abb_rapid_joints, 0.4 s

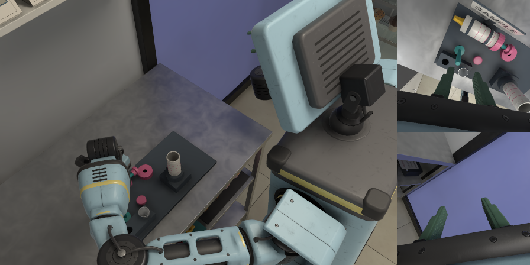R joints 73 -5 93 98 0 -106 -172, 503 -510 176, 89 23 -38, 43 -18 89, 66. L joints 105 52 -103 96 -85 83 -128, 473 313 197, 0 -1 -100, 17 -99 1, 36. Torso joints 520. Base. Camera -29 592 1182, 35 -48 -80, -81 -58 -1
T_ROB_R: MoveAbsJ [73.2,-5.3,92.6,97.8,0.0,-105.9,-172.2], vmax, fine, tool0;
T_ROB_R: g_MoveTo 65.9;
T_ROB_L: MoveAbsJ [105.4,52.5,-103.1,95.5,-84.8,82.7,-128.0], vmax, fine, tool0;
T_ROB_L: g_MoveTo 35.9;
Set_torso [519.7];
Set_base [0.0,0.0,0.0];

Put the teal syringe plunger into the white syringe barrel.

T_ROB_R: MoveAbsJ [73.3,-5.4,92.6,98.0,0.0,-106.1,-172.2], vmax, fine, tool0;
T_ROB_L: MoveAbsJ [105.0,53.5,-105.3,94.0,-85.4,80.4,-130.7], vmax, fine, tool0;
Set_base [-0.1,-0.2,0.0];
